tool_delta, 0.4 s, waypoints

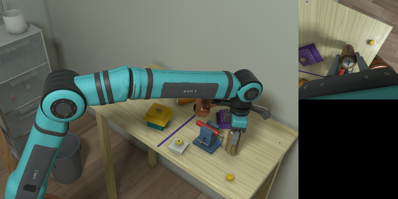R 296 796 786, 0 100 0, -17 0 -98, 44. Camera 902, 0 62 78, 100 1 0

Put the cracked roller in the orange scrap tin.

R501500474500500500493
